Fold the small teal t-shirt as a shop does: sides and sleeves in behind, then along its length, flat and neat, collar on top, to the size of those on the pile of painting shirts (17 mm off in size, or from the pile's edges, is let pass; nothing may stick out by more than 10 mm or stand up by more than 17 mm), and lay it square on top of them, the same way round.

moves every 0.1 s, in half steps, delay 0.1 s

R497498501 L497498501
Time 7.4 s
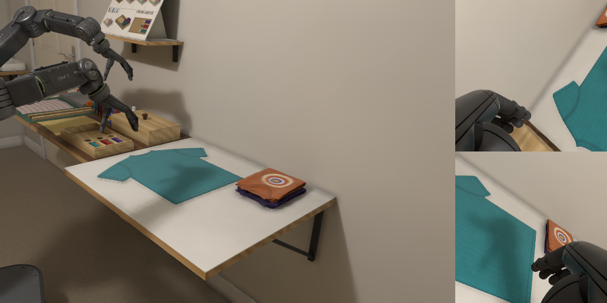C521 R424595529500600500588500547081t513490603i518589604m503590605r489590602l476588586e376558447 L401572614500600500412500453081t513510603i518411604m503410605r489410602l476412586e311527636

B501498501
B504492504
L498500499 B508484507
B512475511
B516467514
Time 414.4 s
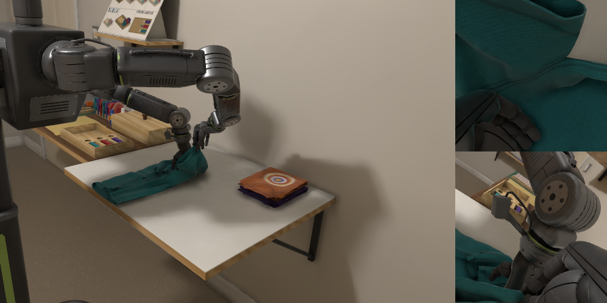C521 R484618560480598507444482581000t513538605i519544606m503541606r490538602l476540592e497537479 L466648575454588511414453521026t513480604i517441605m503441605r490441602l477440591e396573581

L491490501497500486500
L489488500496500483500
L485486501494498481500
L483486500495498479500
L479486499493496478500
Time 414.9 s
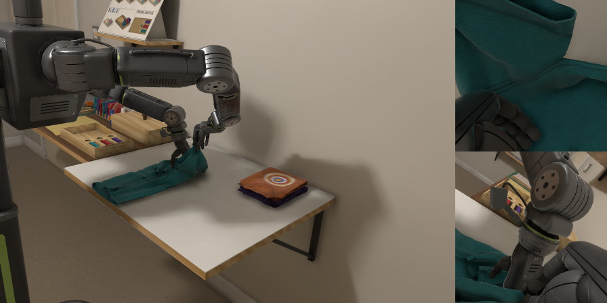C521 R484618560480598507444482581000t513538605i519544606m503541606r490538602l476540592e497537479 L465646575463592509410462521026t513480604i517441605m503441605r490441602l477440591e391574585

L477486498494498476500
L475488497493498474500
L473492498495498474500
L475500499494498476500
L477508498495498479500
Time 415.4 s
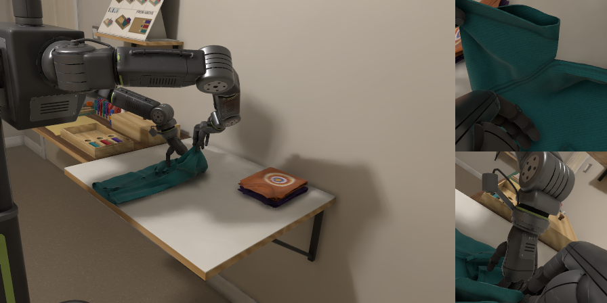C521 R484618560480598507444482581000t513538605i519544606m503541606r490538602l476540592e497537479 L462644574478598505405478521026t513480604i517441605m503441605r490441602l477440591e380575592

L484516498496498483500
L486522497496498488500
L490524498497500490500
L494524498498500493500
L496518499
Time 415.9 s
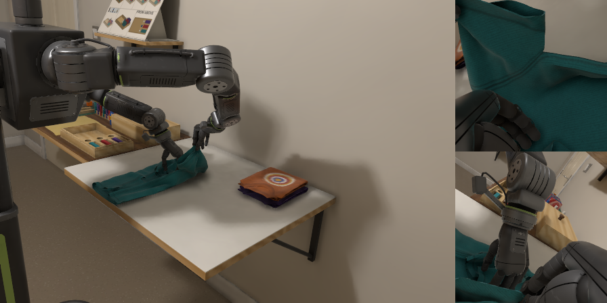C521 R484618560480598507445482581000t513538605i519544606m503541606r490538602l476540592e497537479 L459648574488599502403488520026t513480604i517441605m503441605r490441602l477440591e373579594

hold
hold
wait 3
Lt500497500i500502500m500503500r500502500l500503500
Lt500495500i500504500m500505500r500505500l500505500
Lm500505500l500505500
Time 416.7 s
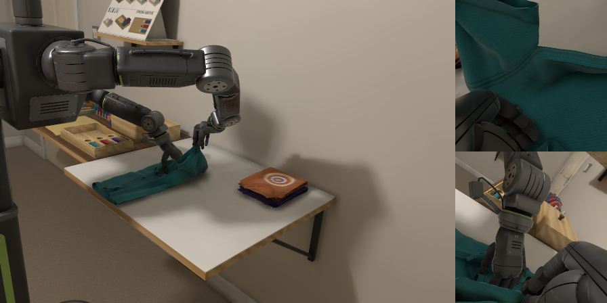C521 R484618560480598507444482581000t513538605i519544606m503541606r490538602l476540592e497537479 L459650574489599502403489520025t513480604i517442605m503442605r490441602l477440591e372580593

Lt500496500i500504500m500505500r500505500l500505500
Lt500496500i500504500m500505500r500505500l500505500
Li500504500m500505500r500505500l500505500
Lt500496500i500504500m500505500r500505500l500505500
Lt500496500i500504500m500505500r500505500l500505500
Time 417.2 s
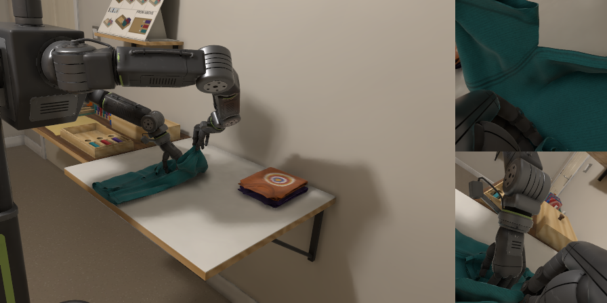C521 R484618560480598507444482581000t513538605i519544606m503541606r490538602l476540592e497537479 L459650574489599502403489520012t513474604i517448605m503450605r490449602l477449592e372580593

Lt500496500i500504500m500505500r500505500l500505500
Lt500495500i500505500m500505500r500505500l500505500
Lt500495500i500505500m500506500r500505500l500505500
Lt500494500i500505500m500506500r500505500l500505500
Lt500493499i500505499m500506499r500505500
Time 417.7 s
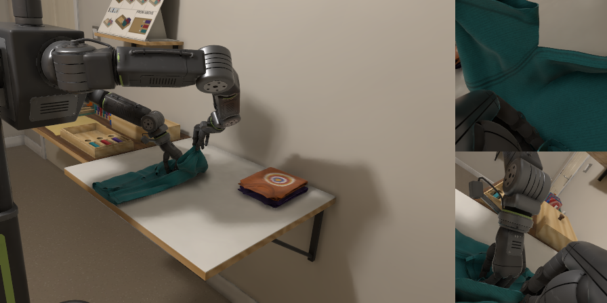C521 R484618560480598507444482581000t513538605i519544606m503541606r490538602l476540592e497537479 L459650574489599502403489520001t513470605i517455605m503457606r490457602l476456592e372580593

Lt500492499i500506498
Lt500488496m501505497
Lt503473488i499513495m502510495
Lt505460476i497521489m502514491
Lt505457471i495523487m500516490
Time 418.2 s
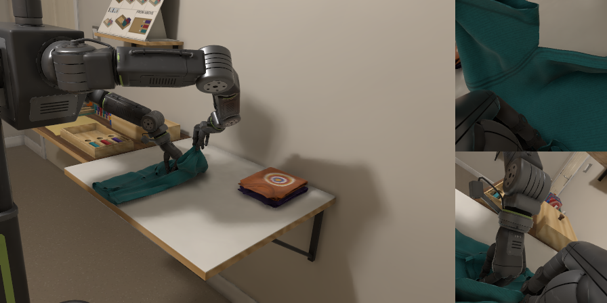C521 R484618560480598507444482581000t513538605i519544606m503541606r490538602l476540592e497537479 L459650574489599502403489520000t514469606i520457606m505458607r490462602l476460592e372580593

Lt505457471i494521488m499516490
Lt506457472i496522488
Li497523487
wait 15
L498494499
L501490498
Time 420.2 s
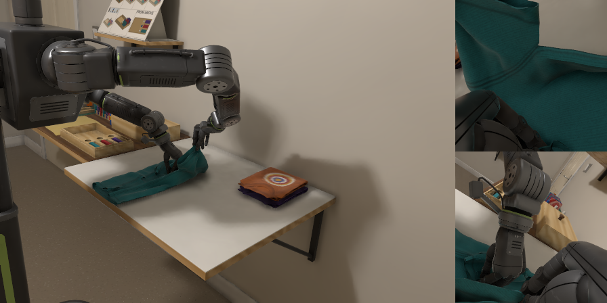C521 R484618560480598507444482581000t513538605i519544606m503541606r490538602l476540592e497537479 L459650574489599502403489521000t513467605i518457606m502459606r490462602l476460592e372580593

L503484499
L505480498
L507476498i497527486m501507496
L510474497500502500500
L512474496500504500500t507465475
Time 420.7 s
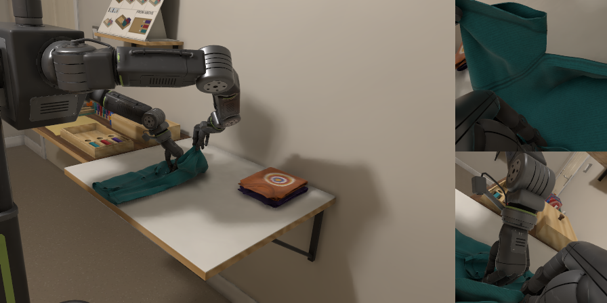C521 R484618560480598507444482581000t513538605i519544606m503541606r490538602l476540592e497537479 L460647574489599502403489520000t512460603i519453607m504466603r490462602l476460592e373579594

L512476496500506500500
L510480497
L507484498498504499500m501507495
L505488498
hold
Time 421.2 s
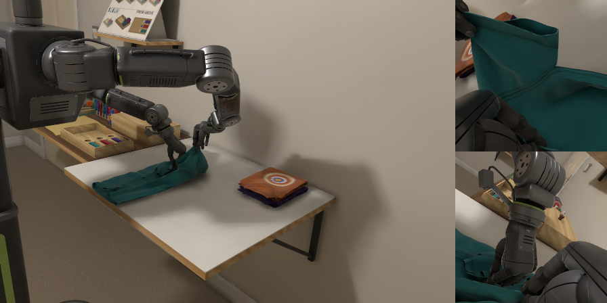C521 R484618560480598507444482581000t513538605i519544606m503541606r490538602l476540592e497537479 L463643574489599502403489523000t512460603i519453607m504466603r490462602l476460592e375577594

hold
L498498499
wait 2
R501500496 L501500498500502500500
R505500493 L505500498
R508502490e504512491 L512500496501504498500
R509502488e504514489 L515500495501506498500
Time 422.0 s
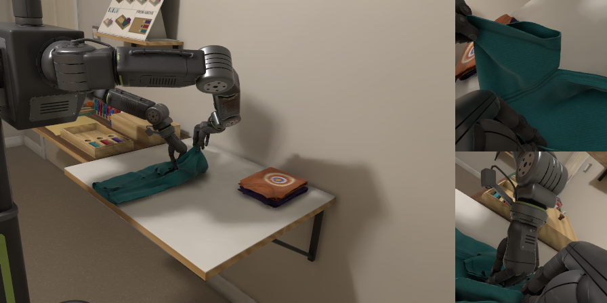C521 R484618560480598507444482581000t513538605i519544606m503541606r490538602l476540592e497537479 L463642573489599502404489524000t512460603i519453607m504466603r490462602l476460592e375577594

R511504487e504514489 L518500492501506498500
R512504485e502512490 L519502494502506501500e528494487
R512504485 L520504493500506500500
R511502487501500498500 L520506493500508500500
R511502489 L517510494500508500500
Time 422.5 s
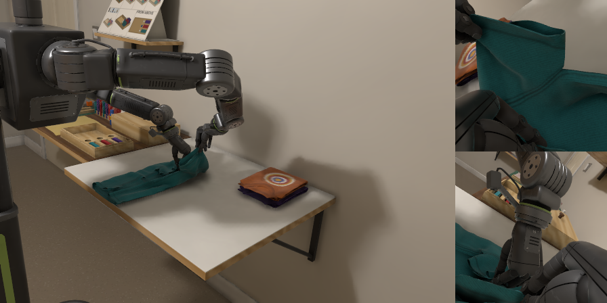C521 R487619557480598507445482581000t513538605i519544606m503541606r490538602l476540592e497539477 L467643573490599503405489528000t512460603i519453607m504466603r490462602l476460592e379576592

R508502490 L517512494500508500500
L515514495500508500500
R502500494 L513514494501508498500
L511514493501508498500
L510514495
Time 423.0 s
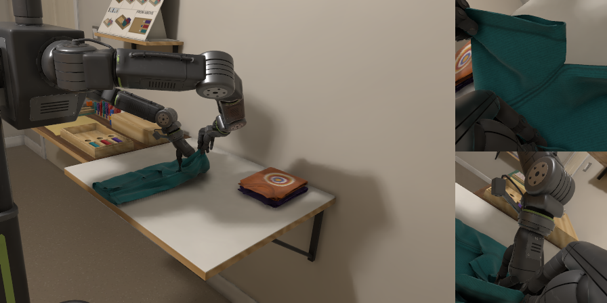C521 R489620556480598508444483581000t513538605i519544606m503541606r490538602l476540592e497540475 L471645572490599503406489533000t512460603i519453607m504466603r490462602l476460592e384577589

L508514495500506500500
L508512497
hold
hold
L498500499
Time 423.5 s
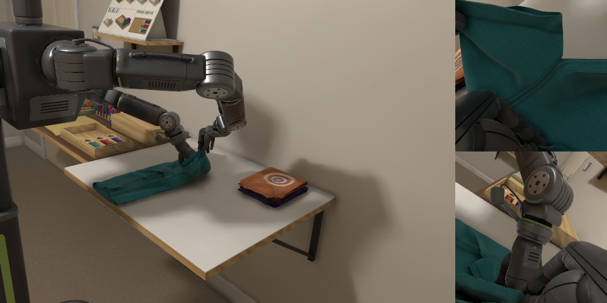C521 R489620555480598508445483581000t513538605i519544606m503541606r490538602l476540592e497540475 L473648571490599504408489537000t512460603i519453607m504466603r490462602l476460592e387578586

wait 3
R497498501
L496498500
R497498503
hold
hold
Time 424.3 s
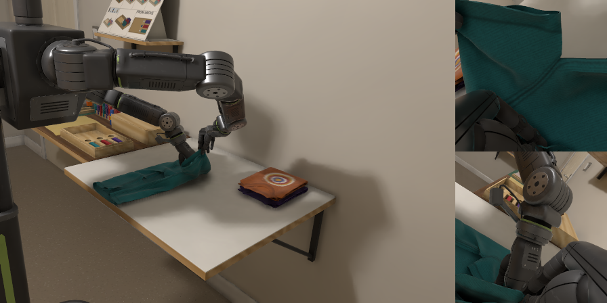C521 R489620556480598508445483581000t513538605i519544606m503541606r490538602l476540592e497540475 L473649571490599504408489537000t512460603i519453607m504467602r490462602l476460592e387578586

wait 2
R496498499
Lt505470481i497524488m500503498r499498500l500498500
Lt502490494i498509496m499491502r499490501l499492501
Lt500513501i499494498m499482504r499481502l499484501
Lt500520502i499488499m499480503r500484500l500484500
Lt500523502i499490498m500485502r501490499
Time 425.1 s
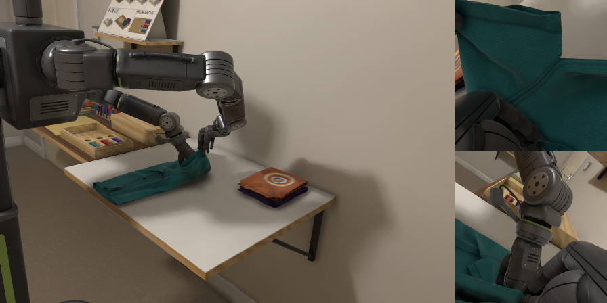C521 R489620556480598508445483581000t513538605i519544606m503541606r490538602l476540592e497540475 L473649571490599504408489537000t513463603i518449606m503457604r489448604l475448593e387578586

Lm500489501l501495499
Lt500504500i500499500m500494501
Lt500499500l501499500
Li500501500m500499500
hold
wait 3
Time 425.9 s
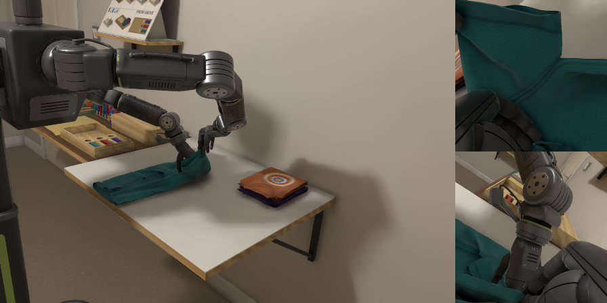C521 R489620556480598508445483581000t513538605i519544606m503541606r490538602l476540592e497540475 L473649571490599504408489537025t513479604i518442605m503442605r490442602l477440592e387578586

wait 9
L496492500500502496500
L494482500496502488500
L490472503494502483500
L488464504491500478500
L483462506491498478500
L476458506491496479500
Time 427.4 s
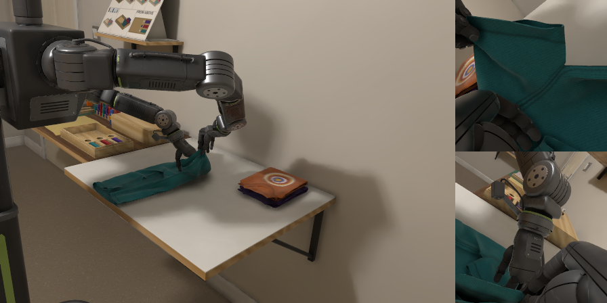C521 R489620556480598508445483581000t513538605i519544606m503541606r490538602l476540592e497540475 L473645571499600501407499538025t513479604i518442605m503442605r490442602l477440592e382579589

L469456508493492485500
L460456510497488492500
L450456513500480500500
L443456515502476507500
L435456518503470514500
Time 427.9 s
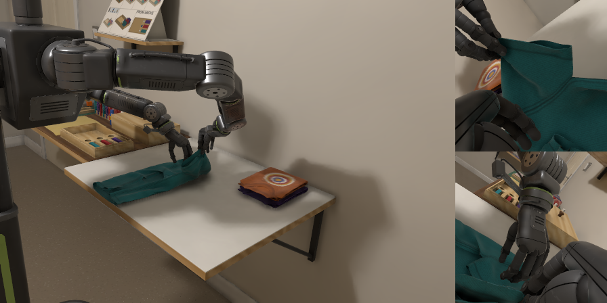C521 R489620556480598508445483581000t513538605i519544606m503541606r490538602l476540592e497540475 L466636573506600498405507530025t513479604i518442605m503442605r490442602l477440592e371578595

L430456521504468518500e455474530
L426458521502466522500
L423458522502466522500
L423462522499466521500
L426462521497466520500
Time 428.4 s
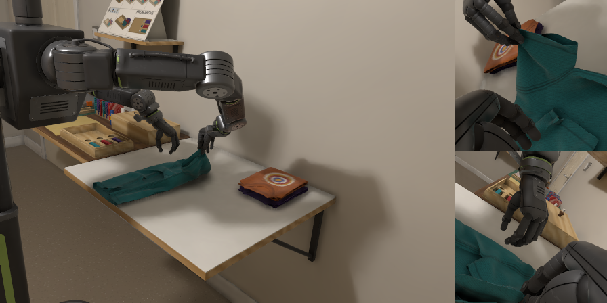C521 R489620556480598508445483581000t513538605i519544606m503541606r490538602l476540592e497540475 L453628577495600500401495509025t513479604i518442605m503442605r490442602l477440592e361574601

L428462520494468517500
L430464521492470514500
L433466520489472511500
L435468518488474508500
L439470515486476508500
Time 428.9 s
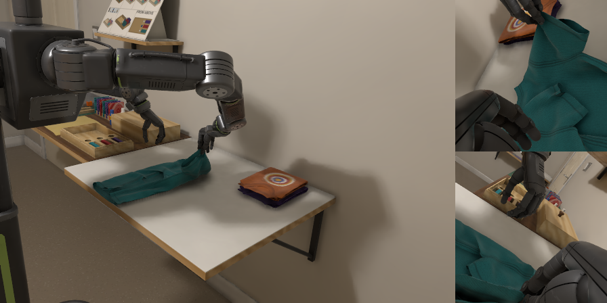C521 R489620556480598508445483581000t513538605i519544606m503541606r490538602l476540592e497540475 L439621581486599494402486489025t513479604i518442605m503442605r490442602l477440592e351570604

L443472515487476506500
L448474514488478504500
L452476514488480504500
L457478512490482503500
L460480509490484503500
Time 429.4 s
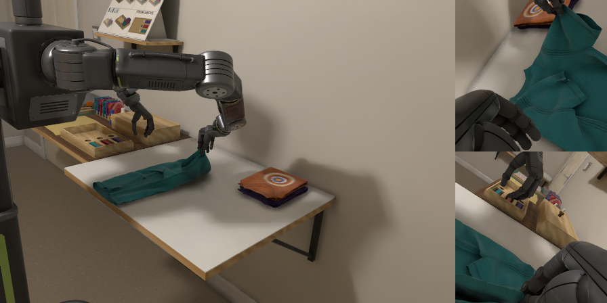C521 R489620556480598507445483581000t513538605i519544606m503541606r490538602l476540592e497540475 L429616584485597483405481475025t513479604i518442605m503442605r490442602l477440592e341567605

L469486508493488502500
hold
L491496501
hold
hold
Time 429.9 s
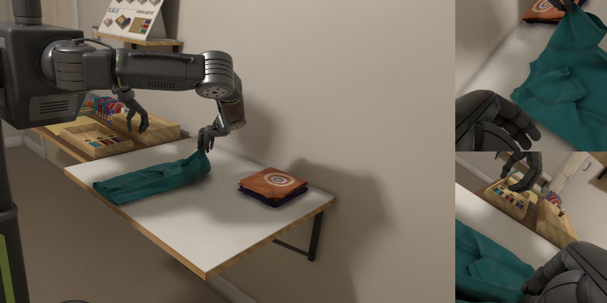C521 R489620556480598507445483581000t513538605i519544606m503541606r490538602l476540592e497540475 L424614585486597478407479470025t513479604i518442605m503442605r490442602l477440592e335565606

hold
R498498499
R494494504498500499500
R490490509
R484486515496500499500
R480482518497500497500
R478480524495500496500
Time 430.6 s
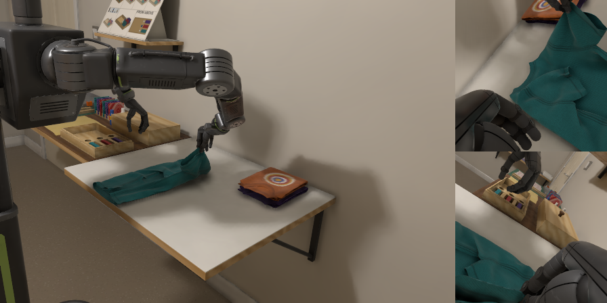C521 R487618558481598506445484582000t513538605i519544606m503541606r490538602l476540592e497539477 L424614585485597478407479470025t513479604i518442605m503442605r490442602l477440592e335565606

R477478526495500496500
R472480528494500498500
R471480532494500498500e491492529
R468482535493500495500 Le503492503
R467484537493500495500
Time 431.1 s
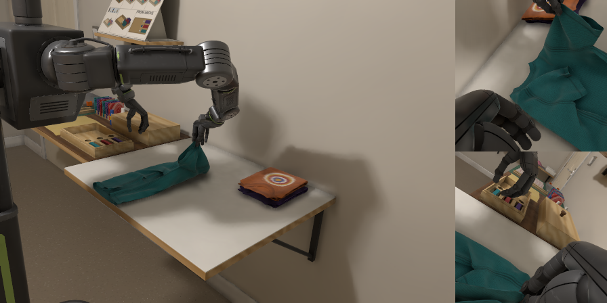C521 R483615563483598503444488582000t513538605i519545606m503541606r490538602l476540592e496535482 L424614585485597478407479470025t513479604i518442605m503442605r490442602l477440592e335565606

R464488538491500495500
R462492539491500495500
R458500542491500495500
R458506544491500495500
R457512546491500495500
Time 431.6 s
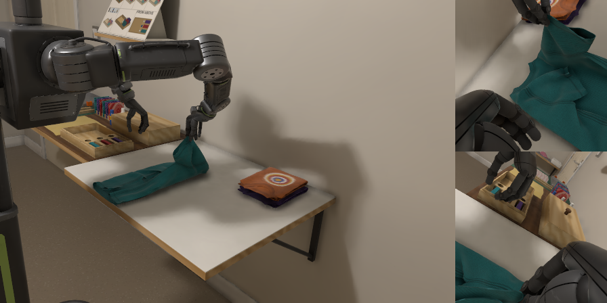C521 R476613571486599497444495583000t513538605i519545606m503541606r490538602l476540592e493532491 L424614585485597478407479470025t513479604i518442605m503442605r490442602l477440592e335564606

R455518545491500495500
R456522543493500495500
R456528543493500495500e465522558
R457532541493500495500e468534550
R457534539493500495500e468542550 L499498497
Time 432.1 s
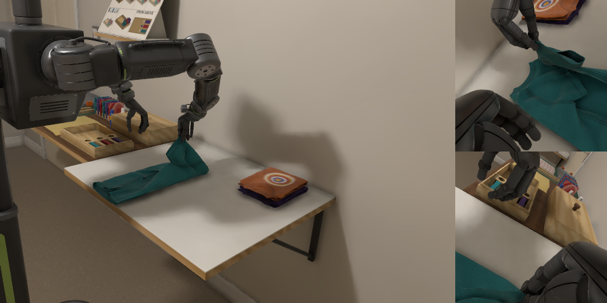C521 R468618580489599491444502583000t513538605i519545606m503541606r490538602l476540592e486533503 L424614585485597478407479470025t513479604i518442605m503442605r490442602l477440592e335564606

R461538536495500496500e469548544 Le502498501
R463540535495500496500e467550541
R465542532495500496500e470558536
R467544530e468560533
R469544527496500499500e467562530
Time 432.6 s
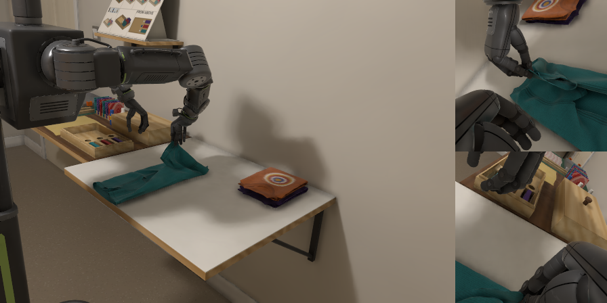C521 R461625587492599486444507582000t513538605i519545606m503541606r490538602l476540592e480541511 L424614585486597478407479470025t513479604i518442605m503442605r490442602l477440592e335563606

R474546524497500497500e466564528
R477546521e466560523
R478546518499500497500e464554521
R481544516499500497500e462550522
R482544513
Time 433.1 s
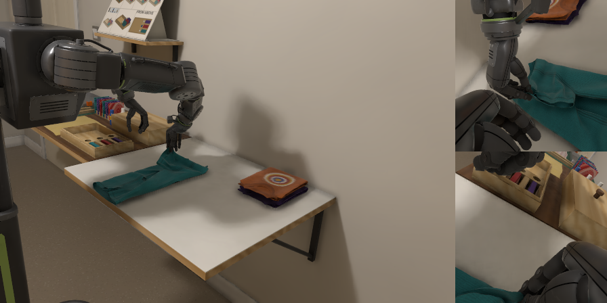C521 R456635592493598484444509582000t513538605i519545606m503541606r490538602l476540592e474552516 L424614585486597478407479470025t513479604i518442605m503442605r490442602l477440592e335563606

R484542513498500499500
R485540511
R486536510498500499500
R489532507499500497500
R492528505e463540512
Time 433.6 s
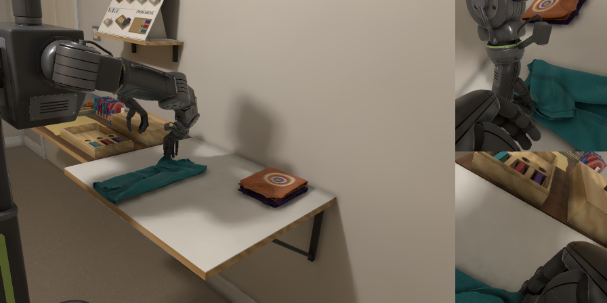C521 R453643595493598482444511582000t513538605i519545606m503541606r490538602l476540592e467561520 L424614585486597478407479470025t513479604i518442605m503442605r490442602l477440592e335563606

R490524503499500497500e465536508
R494516500e474528505
R496508499
hold
hold
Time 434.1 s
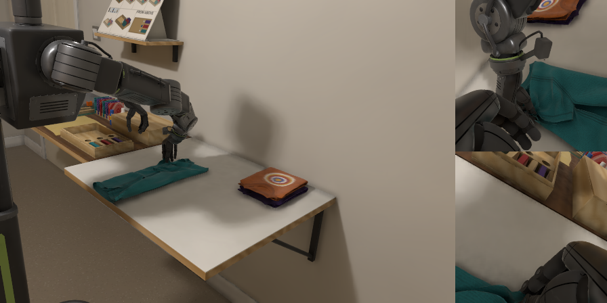C521 R452647596494598481444512582000t513538605i519545606m503541606r490538602l476540592e461566521 L424614585486597478407479470025t513479604i518442605m503442605r490442602l477440592e335563606

hold
hold
hold
hold
R502498494
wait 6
R501492492
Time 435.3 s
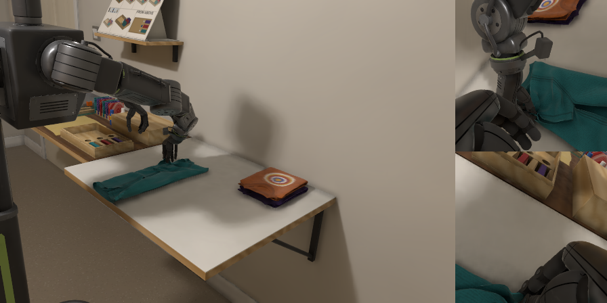C521 R452647596494598481444512582000t513538605i519545606m503541606r490538602l476540592e461567521 L424614585486597478407479470025t513479604i518442605m503442605r490442602l477440592e335563606

R504486489
R508480486
R510476485502500501500e532490482
R513472482
R517468478
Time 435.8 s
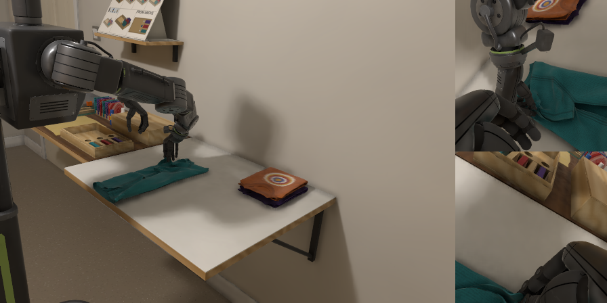C521 R453645594494598482444512582000t513538604i519545606m503541606r490538602l476540592e465564520 L424614585486597478407479470025t513479604i518442605m503442605r490442602l477440592e335563606

R521464472502500501500
R525462467501500503500
R529460462
R532462461
R525472467
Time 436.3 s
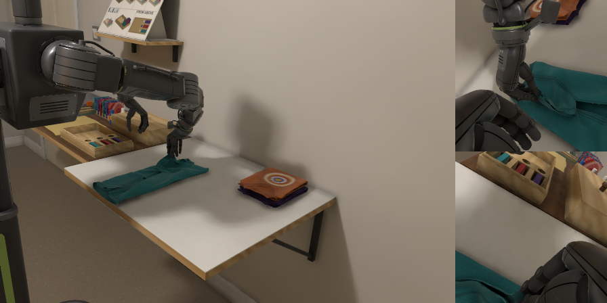C521 R458638589494598483444511582000t513538604i519545606m503541606r490538602l476540592e475559514 L424614585486597478407479470025t513479604i518442605m503442605r490442602l477440592e335563606

R518490475
R502510490498500499500
R491530501
R483540511496500499500
R480544514
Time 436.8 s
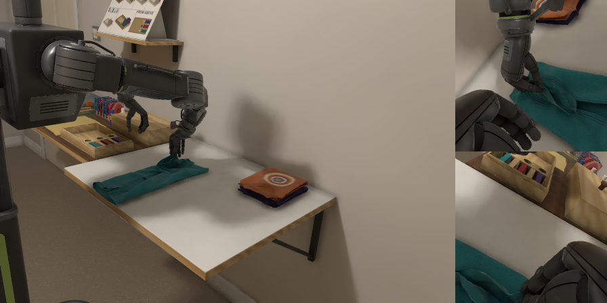C521 R460638587494598482444511582000t513538604i519545606m503541606r490538602l476540592e478557511 L424614585486597478407479470025t513479604i518442605m503442605r490442602l477440592e335563606

R481540512
R483534511
R487528506
R490522505
hold
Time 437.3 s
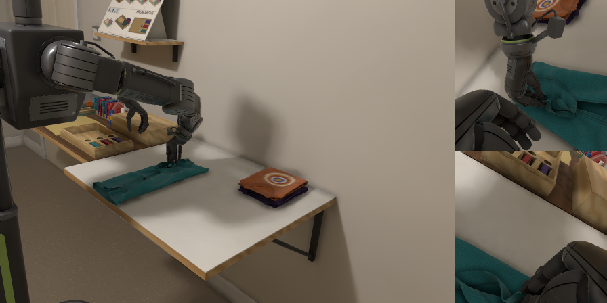C521 R457646589494598481444512582000t513538604i519545606m503541606r490538602l476540592e471564515 L424614585486597478407479470025t513479604i518442605m503442605r490442602l477440592e335563606

hold
hold
R499500497
hold
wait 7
R502486494502500501500
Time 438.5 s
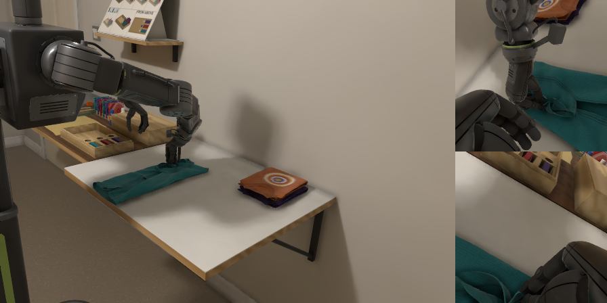C521 R456647590494598481444512582000t513538604i519545606m503541606r490538602l476540592e470565515 L424614585486597478407479470025t513479604i518442605m503442605r490442602l477440592e335563606

R505474491
R511460489504500501500
R514452486504500501500
R517444483506500502500
R520438480506500502500
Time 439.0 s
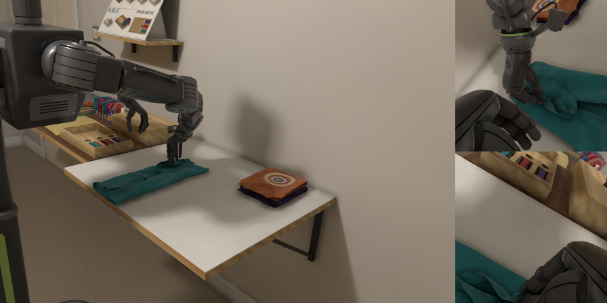C521 R458642589494598483444511582000t513538604i519545606m503541606r490538602l476540592e474562513 L424614585486597478407479470025t513479604i518442605m503442605r490442602l477440592e335563606

R524434475507500505500
R532432471507500505500
R539432464509500505500
R546436457511500506500
R551442451512500507500
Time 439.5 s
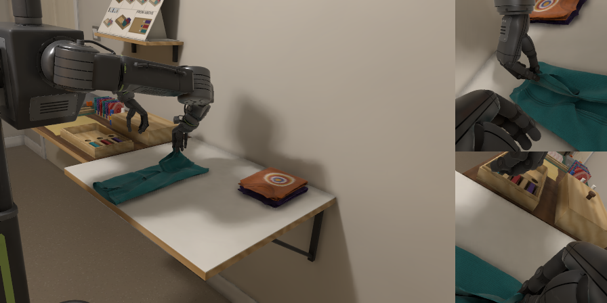C521 R464629584491599488444505583000t513538604i519545606m503541606r490538602l476540592e483553506 L424614585486597478407479470025t513479604i518442605m503442605r490442602l477440592e335563606

R556450448512500509500
R557460445510500508500
R559468445511500506500
R556478446509500505500
R554486448509498505500
